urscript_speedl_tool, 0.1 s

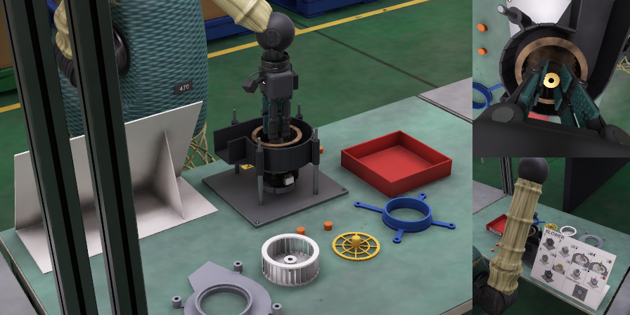R 57 821 1610, 0 100 -1, -31 1 95, 22. Base. Camera 987, -2 49 87, 100 4 0

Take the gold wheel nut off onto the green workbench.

speedl(in_tool([0.004, 0.003, 0.000, 0.01, 0.00, -2.00]), a=5)
rq_move(230)
set_base([0.000, 0.000, 0.00])
